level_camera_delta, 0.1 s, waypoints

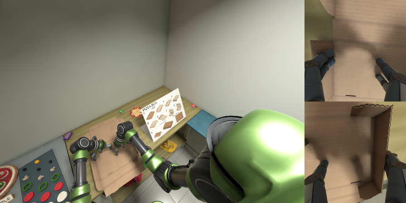R -198 812 395, 13 99 10, 83 -16 54, 126, tips 0 -76 145, 12 74 147, -12 73 147. L -355 808 358, -8 99 10, 83 2 55, 99, tips 0 59 145, 12 -58 147, -12 -56 147. Base. Head -33 41. Camera 1700, 0 66 75, 100 0 0

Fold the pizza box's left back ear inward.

R506517499503500492491t500516506i500498501m500498501 L510470500499500500501t500500500i500500500m500499500 B500500500
